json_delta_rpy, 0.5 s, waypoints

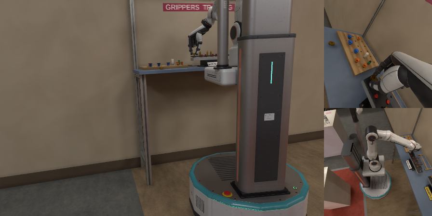R 550 156 961, 9 3 -100, 73 68 9, 5, tips 31 46 178, 31 88 181, 8 57 91, -14 53 84, -30 53 78. Base. Camera -1203 553 934, 97 -7 -21, -9 -100 -5

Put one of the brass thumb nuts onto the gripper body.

{"arm": {"position": {"x": -0.8, "y": -1.6, "z": -1.6}, "rotation": {"roll": 0.0, "pitch": 0.2, "yaw": -9.6}, "grip": 0.00, "thumb": {"thumb_x": 0.0, "thumb_y": 8.0, "thumb_z": -1.9}, "index": {"index_x": -0.9, "index_y": -8.4, "index_z": -2.1}, "middle": {"middle_x": 0.0, "middle_y": 0.0, "middle_z": -0.1}, "ring": {"ring_x": -0.8, "ring_y": -0.8, "ring_z": 0.7}, "little": {"little_x": 0.9, "little_y": -0.3, "little_z": 0.4}}}
